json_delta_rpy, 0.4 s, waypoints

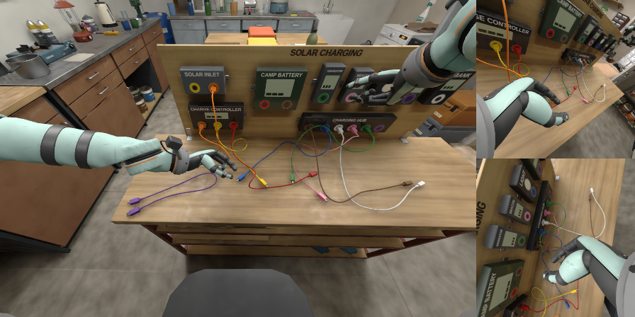R 496 -267 322, 72 53 -45, -1 -63 -77, 11, tips 13 23 105, 13 56 105, 5 36 63. L 383 18 164, -39 -84 -37, -90 27 33, 10, tips 13 -23 104, 13 -56 105, 5 -36 62. Base. Head 0 42. Camera 141 0 503, 64 0 -76, 0 -100 0

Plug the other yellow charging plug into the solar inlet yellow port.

{"right": {"position": {"x": -3.6, "y": -17.5, "z": 8.5}, "rotation": {"roll": -0.4, "pitch": 0.1, "yaw": -0.1}, "thumb": {"thumb_x": 0.1, "thumb_y": 0.0, "thumb_z": 0.0}, "index": {"index_x": -0.1, "index_y": 0.6, "index_z": 0.0}, "middle": {"middle_x": -0.4, "middle_y": 0.3, "middle_z": -0.1}}, "left": {"position": {"x": 52.7, "y": -42.1, "z": -44.3}, "rotation": {"roll": 10.1, "pitch": -15.2, "yaw": -21.6}, "thumb": {"thumb_x": -0.1, "thumb_y": 0.5, "thumb_z": 0.4}, "index": {"index_x": 0.0, "index_y": 0.2, "index_z": 0.0}, "middle": {"middle_x": -0.1, "middle_y": -0.1, "middle_z": 0.2}}}
